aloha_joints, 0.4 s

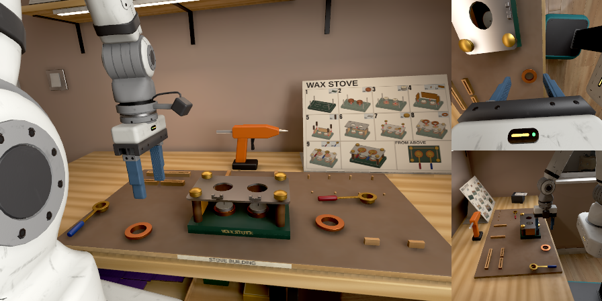R joints -17 13 139 -1 28 101, 383 98 125, 1 -1 -100, -99 -12 0, 68. Torso joints 587. Base. Camera -13 -204 329, 90 33 -30, 32 -94 -6
[-0.298, 0.233, 2.418, -0.014, 0.487, 1.765, 0.62, 0.587, 0.000, 0.000, 0.000]

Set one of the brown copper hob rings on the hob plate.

[-0.407, 0.421, 2.431, 0.010, 0.285, 1.662, 0.62, 0.587, 0.000, 0.000, 0.000]
